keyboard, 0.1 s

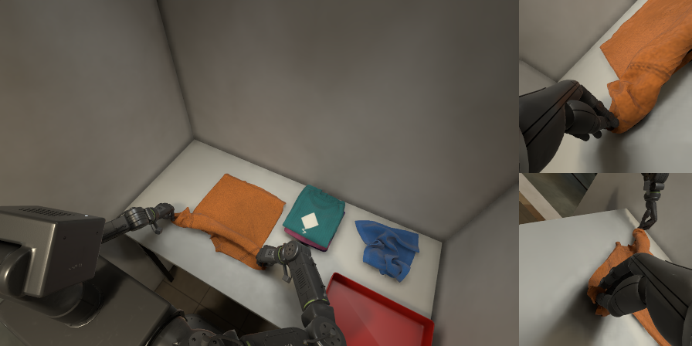R 9 1038 381, -6 100 3, -94 -7 33, 0, tips 13 38 102, 19 48 105, 3 49 106, -11 43 102, -23 45 92. L -385 1035 581, 5 99 9, -46 10 -88, 0, tips 11 -44 103, 20 -36 104, 3 -46 107, -10 -38 102, -23 -40 92. Base. Camera 1069, -1 78 62, 100 1 0

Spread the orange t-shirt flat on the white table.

R> a4 s7 L> a6 s9 i1
